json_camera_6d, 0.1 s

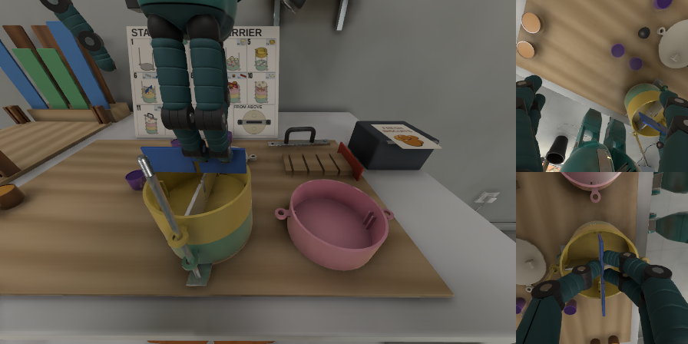R -44 -28 176, -1 84 54, -3 54 -84, 0, tips 0 -8 145, 12 8 146, -12 8 146. L -248 -114 174, 0 80 60, 89 -27 35, 126, tips 0 75 145, 12 -74 146, -12 -74 147. Base. Head 0 37. Camera 232, 0 -80 -60
{"right": {"position": [-0.044, -0.028, 0.176], "rotation": [0.999, 0.027, -0.022, -0.033, 0.542, -0.840], "gripper": 0.000, "thumb": [0.000, -0.008, 0.145], "index": [0.012, 0.008, 0.146], "middle": [-0.012, 0.008, 0.146]}, "left": {"position": [-0.248, -0.114, 0.174], "rotation": [-0.446, -0.539, 0.715, 0.895, -0.272, 0.354], "gripper": 0.126, "thumb": [0.000, 0.075, 0.145], "index": [0.012, -0.074, 0.146], "middle": [-0.012, -0.074, 0.147]}, "base": [0.000, 0.000, 0.000], "head": [-0.001, 0.649]}

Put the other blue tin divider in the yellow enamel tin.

{"right": {"position": [-0.044, -0.025, 0.180], "rotation": [0.999, 0.035, -0.005, -0.023, 0.534, -0.845], "gripper": 0.000, "thumb": [0.000, 0.004, 0.139], "index": [0.012, -0.002, 0.142], "middle": [-0.012, -0.003, 0.142]}, "left": {"position": [-0.248, -0.114, 0.174], "rotation": [-0.446, -0.538, 0.715, 0.895, -0.272, 0.354], "gripper": 0.126, "thumb": [0.000, 0.075, 0.145], "index": [0.012, -0.074, 0.147], "middle": [-0.012, -0.074, 0.147]}, "base": [0.000, 0.000, 0.000], "head": [-0.001, 0.649]}
